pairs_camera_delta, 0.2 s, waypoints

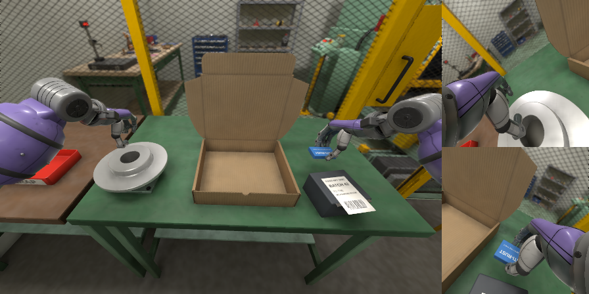R 326 10 518, -20 74 64, -5 -66 75, 40, tips 16 17 124, 21 72 125, 4 71 125, -12 71 122. L -296 -27 539, 0 71 70, -3 70 -71, 29, tips 16 -17 107, 16 -77 108, 6 -43 75, -10 -40 66. Base. Head 0 39. Camera 461, 0 -78 -63

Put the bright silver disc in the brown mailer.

R: position x=+0 y=+0 z=+0 grip=-15 thumb thumb_x=+0 thumb_y=+20 thumb_z=-4 index index_x=+0 index_y=-12 index_z=-3 middle middle_x=+0 middle_y=-7 middle_z=-2 ring ring_x=-1 ring_y=-2 ring_z=-1 | L: position x=-4 y=+15 z=+23 rotation rx=+0.7 ry=+0.3 rz=+0.2 grip=+1 thumb thumb_x=+0 thumb_y=+1 thumb_z=+0 index index_x=+0 index_y=-1 index_z=+0 middle middle_x=+0 middle_y=+0 middle_z=+0 ring ring_x=+0 ring_y=+0 ring_z=+0 | base forward=+0 left=+0 turn_left=+0.0
